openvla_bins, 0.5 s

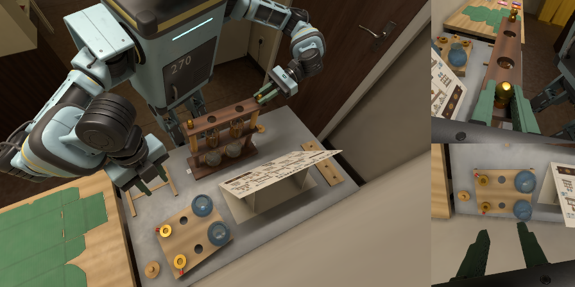R -145 96 472, 11 62 78, 70 -60 38, 38. L 158 -164 716, -81 56 17, -43 -77 46, 21. Base. Camera 1604, 0 -52 -86

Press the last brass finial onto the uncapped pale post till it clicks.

128 128 128 128 128 128 88 128 129 131 128 128 128 0 128 128 128
